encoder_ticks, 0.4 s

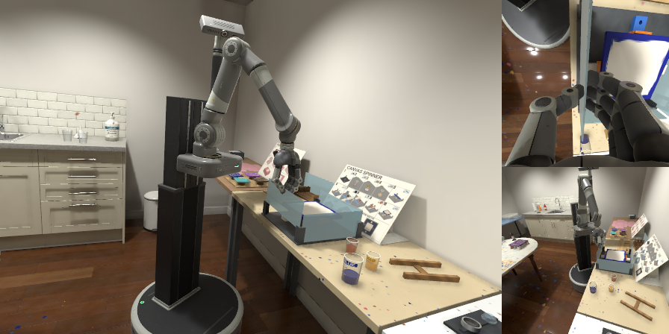R joints -12 10 -7 132 1 41 -70, 450 69 191, 4 11 -99, 56 82 11, 0, tips 0 -12 176, 30 9 178, 0 9 178, -30 9 178. Torso joints 811. Base. Camera 937 -1028 516, -51 83 -20, 84 54 10
1909,2163,1973,3549,2063,2518,1252,0,0,-12,176,30,9,178,0,9,178,-30,9,178,811,0,0,2048

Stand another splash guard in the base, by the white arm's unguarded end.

1907,2172,1974,3556,2069,2491,1262,0,0,9,165,30,-2,173,0,-2,174,-30,-2,173,811,0,0,2048
